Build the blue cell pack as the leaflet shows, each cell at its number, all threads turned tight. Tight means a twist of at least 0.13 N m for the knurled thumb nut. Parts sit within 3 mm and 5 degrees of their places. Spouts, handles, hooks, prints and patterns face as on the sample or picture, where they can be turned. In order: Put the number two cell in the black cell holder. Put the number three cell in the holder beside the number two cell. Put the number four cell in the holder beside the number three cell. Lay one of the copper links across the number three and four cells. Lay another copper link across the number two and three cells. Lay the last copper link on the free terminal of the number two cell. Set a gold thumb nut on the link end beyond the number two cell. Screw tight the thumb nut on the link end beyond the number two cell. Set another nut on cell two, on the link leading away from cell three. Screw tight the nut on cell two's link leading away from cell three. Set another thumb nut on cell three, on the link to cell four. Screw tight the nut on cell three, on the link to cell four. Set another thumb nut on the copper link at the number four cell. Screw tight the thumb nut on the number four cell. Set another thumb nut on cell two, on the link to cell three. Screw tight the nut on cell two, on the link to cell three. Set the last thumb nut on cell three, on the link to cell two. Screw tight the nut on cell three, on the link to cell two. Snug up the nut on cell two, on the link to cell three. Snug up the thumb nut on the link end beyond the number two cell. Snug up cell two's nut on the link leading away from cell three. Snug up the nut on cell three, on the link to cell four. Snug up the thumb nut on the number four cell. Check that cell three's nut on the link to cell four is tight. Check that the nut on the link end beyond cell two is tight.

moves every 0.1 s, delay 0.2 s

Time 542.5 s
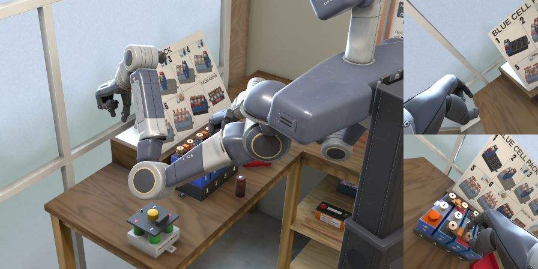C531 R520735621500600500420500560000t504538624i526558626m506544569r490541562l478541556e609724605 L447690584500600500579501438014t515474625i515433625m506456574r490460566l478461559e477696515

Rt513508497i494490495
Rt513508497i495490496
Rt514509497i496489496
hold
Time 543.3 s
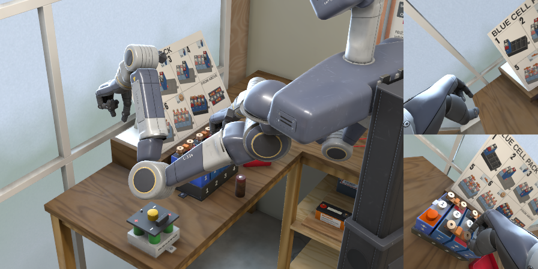C531 R521736622500600500420500560000t509537623i516559625m506544569r490541562l478541556e609724605 L448690584500600500579501438014t515474625i515433625m506456574r490460566l478461559e477696515

Rt507492501
hold
Rt499499500i500501500
Ri501501500
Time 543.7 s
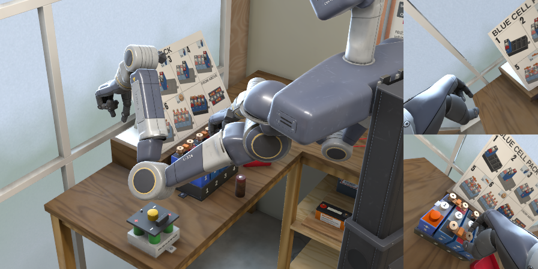C531 R520735620500600500420500560012t516528624i515566625m507544569r490541562l478541556e609724605 L447690583500600500579501438014t515474625i515433625m506456574r490460566l478461559e477696515

Rt500500501i500499500
Rt500500501i499500500m500500502r500500502l500500501
Ri499500500r500499503l501499503
hold
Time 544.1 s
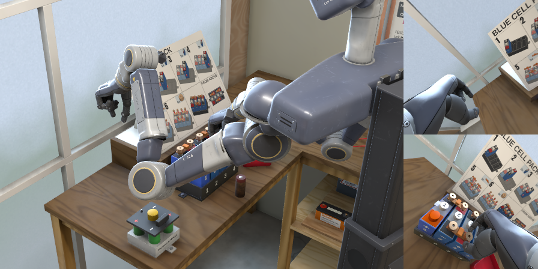C531 R520735620500600500420500560013t515527624i515566625m507544569r490541562l478541556e609724605 L447690584500600500579500438014t515474625i515433625m506456574r490460566l478461559e477696515

R501500499500494500500m500500502l500500501
R501500499500486500500m500500502r500500501l500499501
R501499499500482500500
R501499500500481500500m500500502
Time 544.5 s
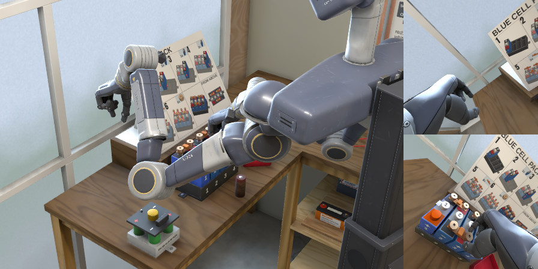C531 R520735620500600500416500554013t515527625i515567625m507544572r491540565l478540558e609724605 L447690584500600500579501438014t515474625i515433625m506456574r490460566l478461559e477696515

R501499500500481501500
R502499500500481501500
R502499500500486500500
hold
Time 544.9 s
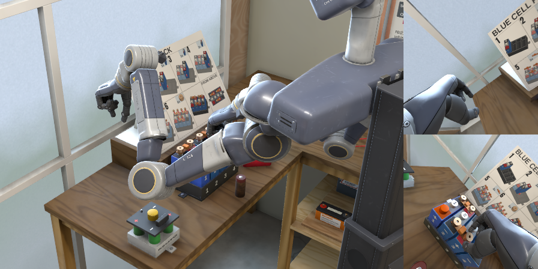C531 R520735620500600500405500532013t515527625i515567625m507544574r491540566l479539559e612723607 L447690584500600500579501438014t515474625i515433625m506456574r490460566l478461559e477696515

hold
Rt499503499i500498500
Rt500506499i501495500
hold
Rt500504500i500495500
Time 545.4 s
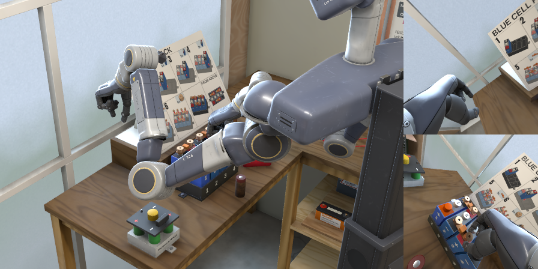C531 R520735620500600500402500520011t515529625i515566625m507544574r491540566l479539559e612723608 L447690584500600500579501438014t515474625i515433625m506456574r490460566l478461559e477696515

Rt500501500i500498500
Rt501508498i501491498m500500499r500500499l500500499
R501500500t501515495i502485495m500500497r500500497l501500497
Rt502518493i503482493
Rm500500497r500500497
Rt501519494i503482494m500500497r499500497l501501498
Ri503482494m500500497l501500498
Rm500500497r500500497l500500498
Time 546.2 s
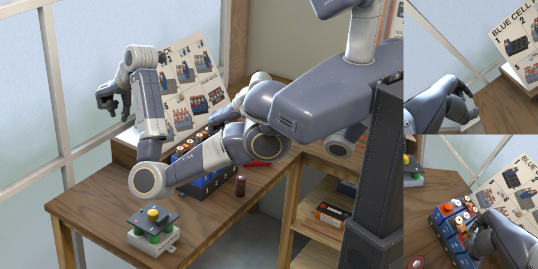C531 R520735620500600500402500520006t516532624i515561625m507544571r491540563l479539557e612723608 L447690584500600500579501438014t515474625i515433625m506456574r490460566l478461559e477696515

Rm500500497r500501497l500500498
hold
R501500500500506500500m500500497r500501497l500501498
R501500499500513500500
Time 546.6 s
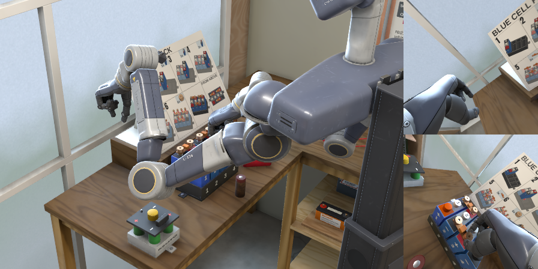C531 R520735620500600500402500520006t515532624i515561625m507544567r490540560l479539554e612723608 L448690584500600500579501438014t515474625i515433625m506456574r490460566l478461559e477696515

R501500499500518500500m500500497r500501498l500501498
R501500500500519500500
R502500500500519500500e495500499
R502500500500520500500t506519494m499501499r499502499l500501499
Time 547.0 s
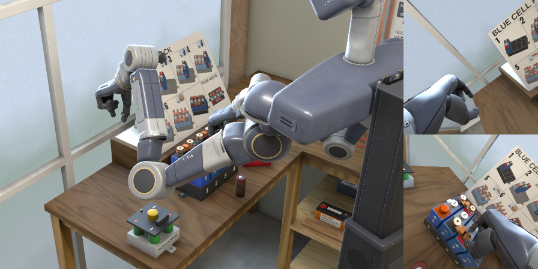C531 R520735620500600500405500533006t514532624i515561625m507544565r490541557l479540552e611724606 L448690584500600500579501438014t515474625i515433625m506456574r490460566l478461559e477696515

R502500501500520500500
R502499501500519500500
R502499500500519500500
R502500500500520500500t509519494
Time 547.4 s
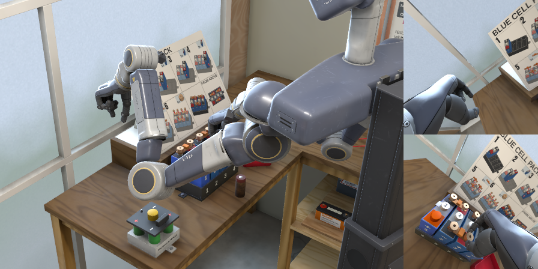C531 R520735620500600500421500561005t510533624i516561625m506545563r490543556l478542551e609724605 L447690584500600500579501438014t515474625i515433625m506456574r490460566l478461559e477696515

R502500500500520500500
R502499500500519500500t512519494
R502499500500514500500
hold
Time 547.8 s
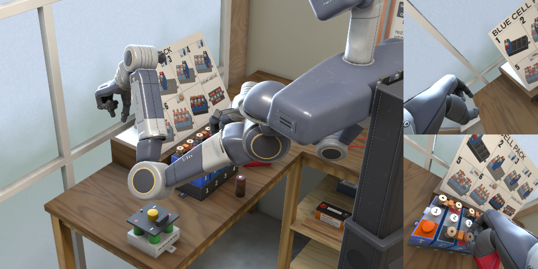C531 R520735620499600500442500581005t509533624i516561625m506545563r490543556l478542550e604723604 L447690584500600500579501438014t515474625i515433625m506456574r490460566l478461559e477696515

Rt514519494i502483494
hold
Rt513518494i501485494
Rt506508498i500493498
Rt499500500i499500500
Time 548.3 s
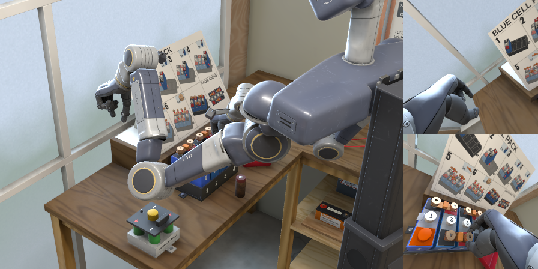C531 R520735620499600500452500588006t509533624i517561626m506545563r490543556l478542550e602722603 L447690584500600500579501438014t515474625i515433625m506456574r490460566l478461559e477696515

Rt500498500i500502500
Rt500497500i500502500
Rt500496500i500503500
Rt502494500i500506500m500500502r500499502l500499501
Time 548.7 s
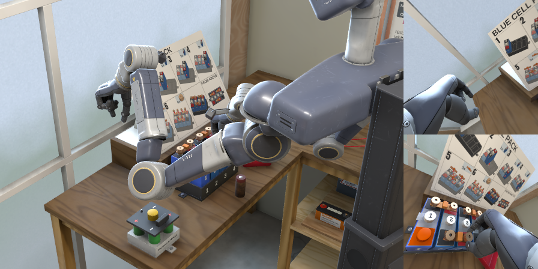C531 R520735620500600500452500588008t509531624i516563626m506545563r490543556l478542550e602722603 L447690584500600500579501438014t515474625i515433625m506456574r490460566l478461559e477696515

Rt504495500m500499507r500498506l501498505
Rt505497500i499503499m500499508r500498504l500498504
Ri499500500m500498508r500497504l501499506
Rt502500501m500499505r500498504
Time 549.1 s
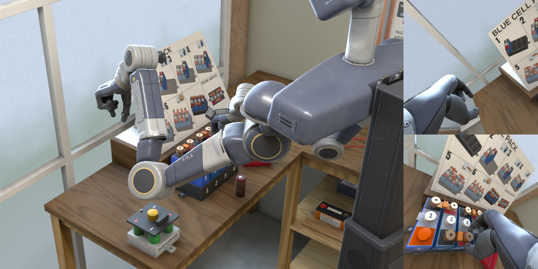C531 R520735620500600500452500588016t510526624i516568626m506545565r490542558l478541552e602722603 L447690584500600500579501438014t515474625i515433625m506456574r490460566l478461559e477696515

Rl501500504
Rm500501502
R502498500t501500500r500500502
R502495500l500500501
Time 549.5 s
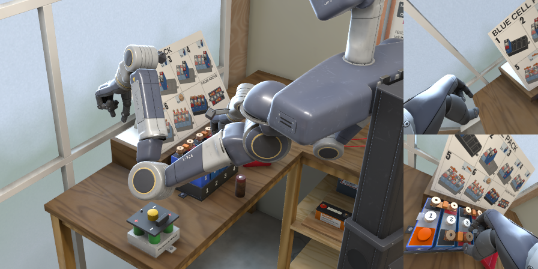C531 R520735620500600500452500588017t514525625i515569626m506543573r490539563l479539558e601722603 L447690584500600500579501438014t515474625i515433625m506456574r490460566l478461559e477696515

R501491499500499500500r500501501
R499487496500496500500r500501501
R496489493500491500500
R493493489500486500500
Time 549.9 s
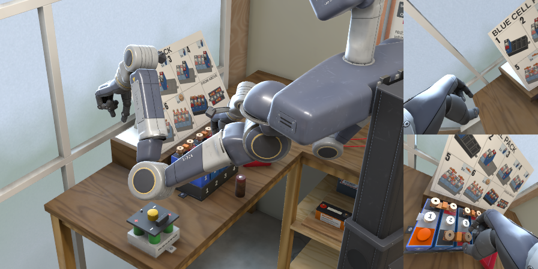C531 R520734620500600500452500588017t515525625i515569626m506544574r490539565l478539559e601722604 L447690584500600500579501438014t515474625i515433625m506456574r490460566l478461559e477696515

R492497487500483500500
R491499487500483500500
R491501487500483500500
R492503487500483501500e503499504
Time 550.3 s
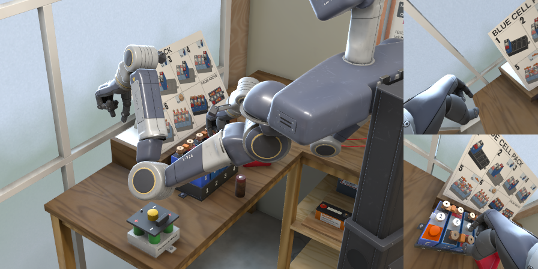C531 R517730616500600500436500577017t515525625i515569626m506544574r490540566l478539560e600721605 L447690584500600500579501438014t515474625i515433625m506456574r490460566l478461559e477696515

R495506490500488501500
R498509495500494500500
R501510498
R501507500
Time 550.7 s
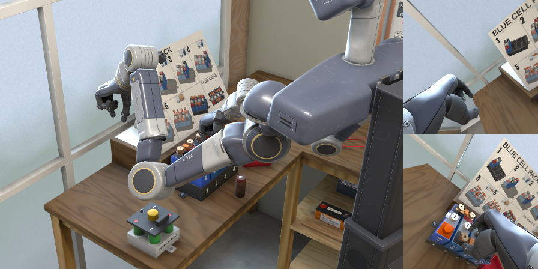C531 R513732611500600500420500561017t515525625i515569626m506544574r490540566l478539560e601721606 L447690584500600500579501438014t515474625i515433625m506456574r490460566l478461559e477696515

R502504500
hold
hold
R501499500t500503500i500497500
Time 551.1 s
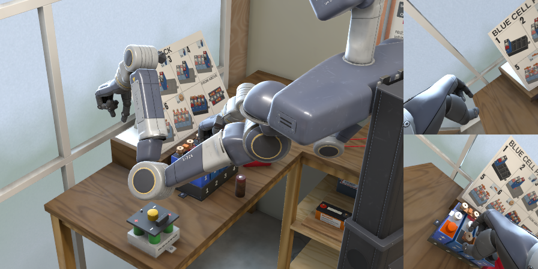C531 R513735610500600500419500559017t515525625i515569626m506544574r490540566l478539560e602722605 L447690584500600500579501438014t515474625i515433625m506456574r490460566l478461559e477696515

Rt500506500i500494500
Ri500494500
Rt500505500i500493500
Rt500505500i500493500
Rt500505500i500498499
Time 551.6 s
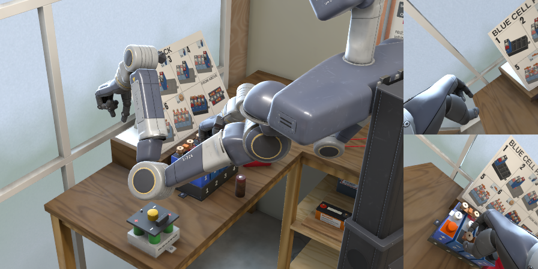C531 R513735610500600500419500559010t515529625i515564626m506544574r490540566l478539560e602722605 L447690584500600500579501438014t515474625i515433625m506456574r490460566l478461559e477696515

Rt500504499i501493498
Rt501510496i502487495m500500498r500500498l501500498
Rt502516494i503480493m500500497r500500497
Rt502517494i504480493l501500497
Ri503481493m500500497r500500497
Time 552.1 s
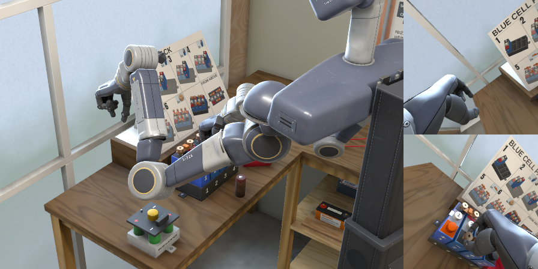C531 R512735610500600500419500559006t515532624i515562626m506544573r490540565l479539559e602722605 L447690584500600500579501438014t515474625i515433625m506456574r490460566l478461559e477696515

Rm500500497r500500497l501500498
Rm500500497l501500498
Rm500500497r500500497l500500498
hold
Rm500500497r500501497l500500498
hold
Rm500500497r500501498l500501498
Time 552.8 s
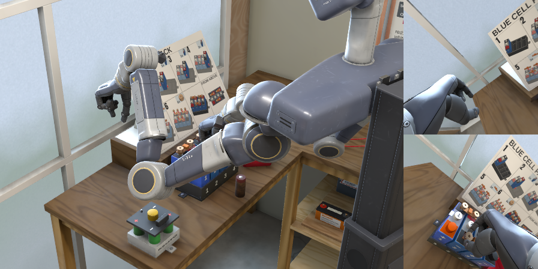C531 R512735610500600500419500559006t515532624i515561626m506544567r490540559l479540554e602722605 L447690584500600500579501438014t515474625i515433625m506456574r490460566l478461559e477696515

hold
Rm500500497r500501499
hold
Rm500501499r500501499l500501499
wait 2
Rt501514496i502487496m500500501r500500501l500500501
Rt500499500i500501500m500499502r500499502l500499502
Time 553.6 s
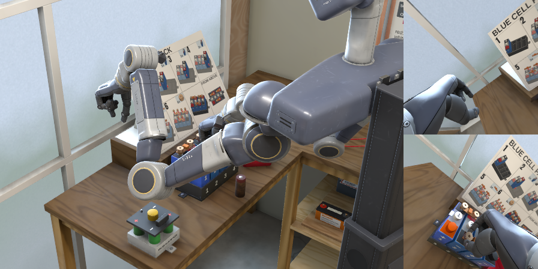C531 R512735610500600500419500559006t515532624i515562626m506545563r490542556l478541551e602722605 L447690584500600500579501438014t515474625i515433625m506456574r490460566l478461559e477696515

Rt500495500i501505500m500499503r500499503
Rt495496500i504503500r500499503l501499502
Rt490499500i509500500m500500502l501500502
Rt487504500i512495500m500500502r500500502
Rt489506500i510494500l500500502
Rt498509500i504491499m500500502
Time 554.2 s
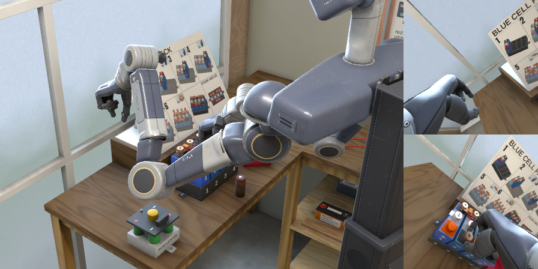C531 R513735610500600500419500559011t510529624i519565626m506544566r491541560l478540554e602722605 L448690584500600500579501438014t515474625i515433625m506456574r490460566l478461559e477696515

Rt507514499i496487497r500500501
Rt513518497i492483494r500500501
Rt514512498i493487495
Rm500500501r500500501
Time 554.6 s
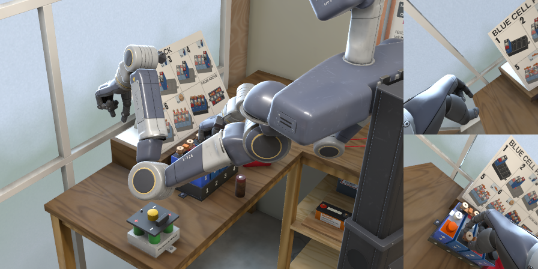C531 R513735610500600500419500559000t504536625i528557626m506544568r491541561l478540556e602722605 L447690584500600500579501438014t515474625i515433625m506456574r490460566l478461559e477696515

Rt515511497
Rt515513496i495487494l500500501
R502499502500501500500t515514495i494486494
Rt515515494i494485493
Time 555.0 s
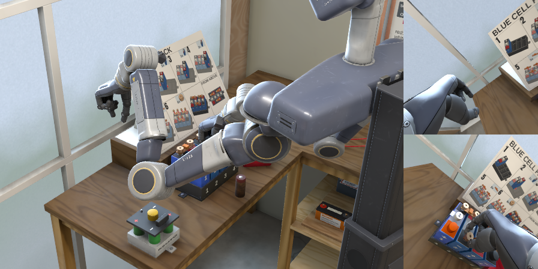C531 R512735610500600500419500559000t504537625i525557626m506544569r491541562l478540556e602722605 L447690584500600500579501438014t515474625i515433625m506456574r490460566l478461559e477696515

Rt516516494
R504499506
Rt504513494i499486494
Rt495489502i497506501
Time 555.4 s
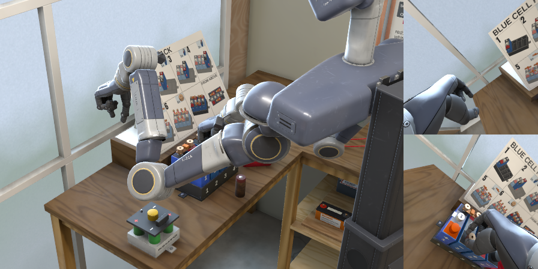C531 R511735608499600499419500558000t517539623i519557625m506544569r491541562l478540557e602722605 L447691583500600501579501438014t515474625i515433625m506456574r490460566l478461559e477696515

Rt494485503i497509501
Rt494483503i498510501
Rt492489502i501506501
Rt489497500i507501500
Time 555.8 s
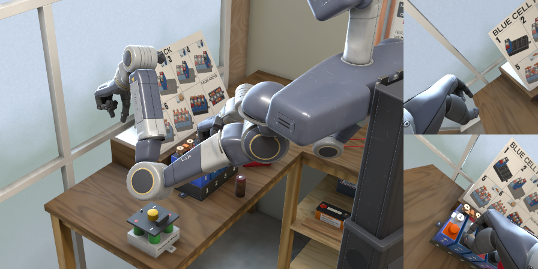C531 R511735609500600499419500559000t522539622i516560625m506544569r491541562l478540557e602722605 L447691584500600500579500438014t515474625i515433625m506456574r490460566l478461559e477696515

Rt486503500i512497500
Rt486507500i512494500
Rt493508500i507492499
Rt503512499i499489498r500500501
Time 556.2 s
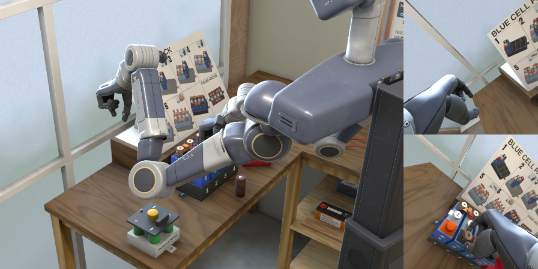C531 R513735611500600500420500560011t509529624i522565626m506544569r491541562l478540557e602722605 L448690584500600500579501438014t515474625i515433625m506456574r490460566l478461559e477696515

Rt511516497i493484495
Rt513517496i493483494
Rt514511498i494487496
hold
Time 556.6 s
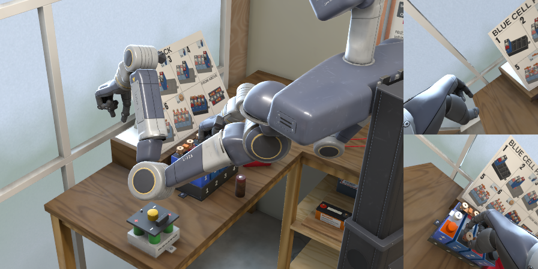C531 R513735610500600500420500559000t504537624i527557625m506544569r491541563l478540557e602722605 L447690584500600500579501438014t515474625i515433625m506456574r490460566l478461559e477696515

Rt514512497i494487494
Rt515513495i494486493
Rt516514495
Rt516516494i495485493
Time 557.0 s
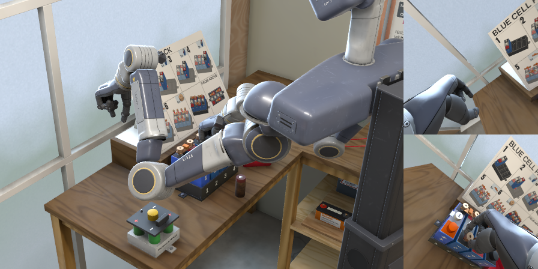C531 R512735610500600499419500559000t504536624i525557626m506544569r491541563l478540557e602722605 L447690584500600500579501438014t515474625i515433625m506456574r490460566l478461559e477696515

Rt516517494i496485493
hold
Ri498484494
Rt497505498i499493498
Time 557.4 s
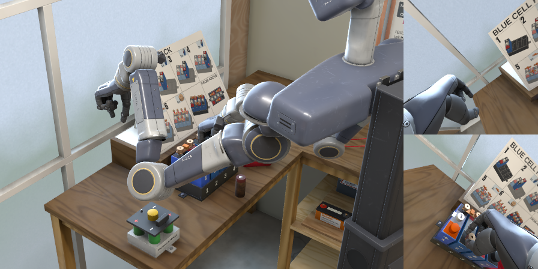C531 R512735608499600499419500558000t516537624i519557625m506544569r491541563l478540557e602722605 L447690583500600501579501438014t515474625i515433625m506456574r490460566l478461559e477696515

Rt496492501i498504500
Rt496485503i498511502
Ri498510501
Rt495491501
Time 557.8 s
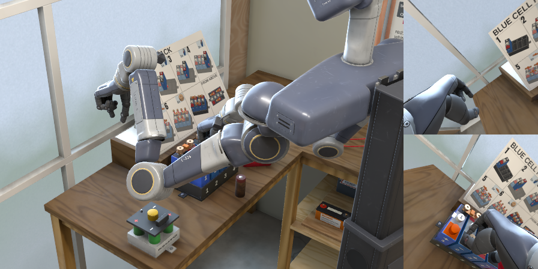C531 R511735609500600499419500559000t521540622i517558625m506544569r491541563l478540557e602722605 L447691583500600500579500438014t515474625i515433625m506456574r490460566l478461559e477696515

hold
Rt498498500
Rt501500500
Rt500500501m500500502r500500501
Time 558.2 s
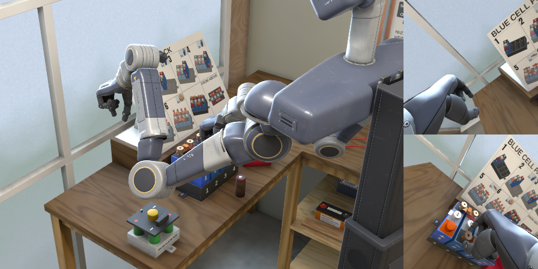C531 R513735611500600500420500560012t516528624i515566626m507544569r491541563l478540557e603722605 L448690584499600500579501438014t515474625i515433625m506456574r490460566l478461559e477696515

Rt499500501m500499504r499500502l501499502
Rt499500500l501499503
R502498500t499497500i500503500m500499503r500500502
R501496500
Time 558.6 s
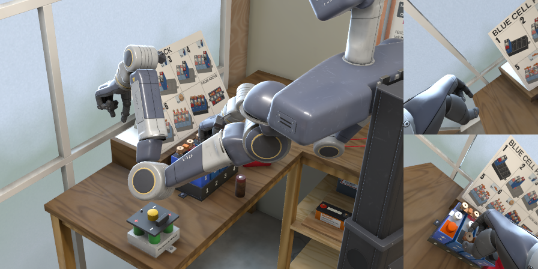C531 R513735610500600500420500559013t516527625i515566626m507544572r490541565l479540558e602722605 L447690584500600500579501438014t515474625i515433625m506456574r490460566l478461559e477696515

R500492500
R498489500
R491489500
R479493501
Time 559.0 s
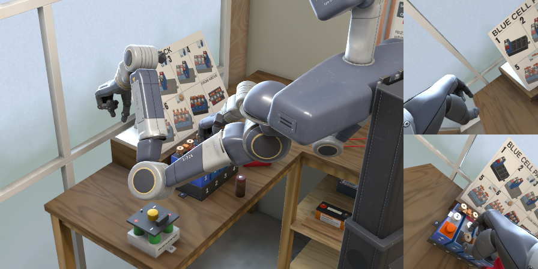C531 R512733611500600500420500559016t515525625i515569626m507543574r490541566l479539560e601721605 L447690584500600500579501438014t515474625i515433625m506456574r490460566l478461559e477696515

R469496503
R462498504500500501500
R462500503
R470502502
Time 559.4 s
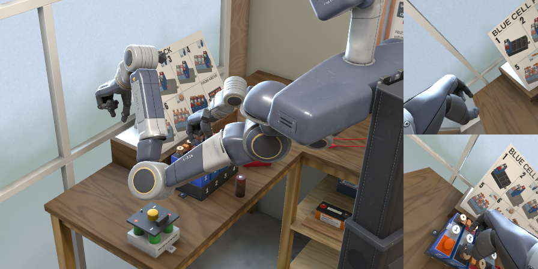C531 R501730612500600500420501559016t515525625i515569626m507543574r490541566l479539560e593716608 L447690584500600500579501438014t515474625i515433625m506456574r490460566l478461559e477696515

R481504501
R492508501
R499509500
R501508500
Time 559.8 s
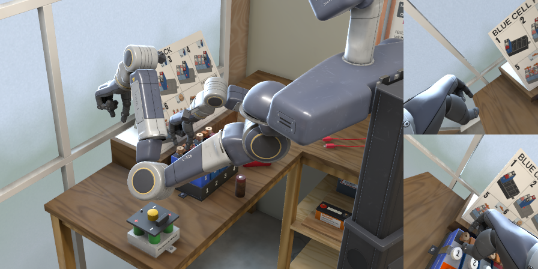C531 R489732612500600500420500559016t515525625i515569626m507543574r490541566l479539560e584710608 L447690584500600500579501438014t515474625i515433625m506456574r490460566l478461559e477696515

R501505500
hold
hold
hold
